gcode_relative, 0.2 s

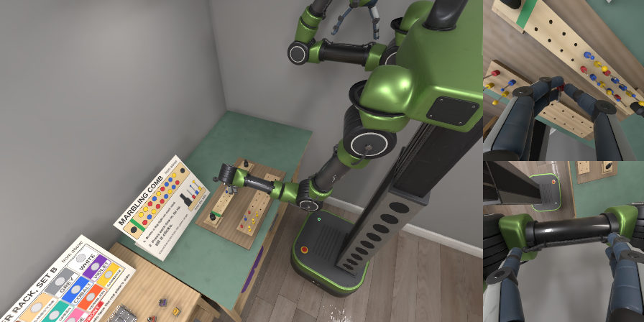R 260 -219 1526, 0 0 -100, 100 0 0, 126, tips 0 -75 146, 12 74 147, -12 74 147. L 551 289 915, -1 1 -100, 63 -78 -1, 1, tips 0 9 145, 12 -8 147, -12 -10 147. Base. Camera 77 759 1898, 42 -50 -76, -83 -55 -9

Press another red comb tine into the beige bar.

T2 G91 G1 X15.6 Y1.1 Z-22.4 A-0.3 B-0.2 C-1.5 S0.0
